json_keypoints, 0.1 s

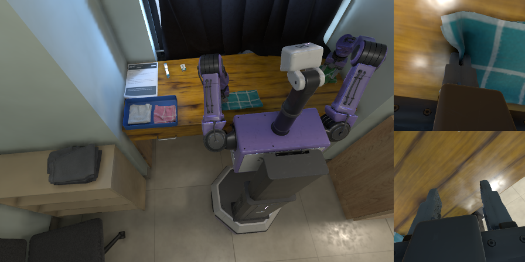R 493 -455 161, -1 0 -100, -57 -82 0, 56. L 474 152 13, 0 -4 -100, 0 -100 4, 4. Base. Camera -342 318 1179, 47 0 -88, -8 -100 -4
{"right": {"points": [493.6, -455.8, 281.4, 514.6, -424.5, 161.3, 471.2, -486.5, 161.4]}, "left": {"points": [474.4, 157.4, 133.2, 474.5, 140.4, 13.8, 474.4, 164.0, 12.8]}, "base": [0.0, 0.0, 0.000]}

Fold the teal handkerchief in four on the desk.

{"right": {"points": [494.4, -455.3, 281.3, 515.3, -424.1, 161.2, 471.9, -486.0, 161.4]}, "left": {"points": [475.1, 159.3, 137.1, 475.0, 143.4, 17.6, 474.8, 166.8, 16.8]}, "base": [0.2, 0.0, 0.000]}
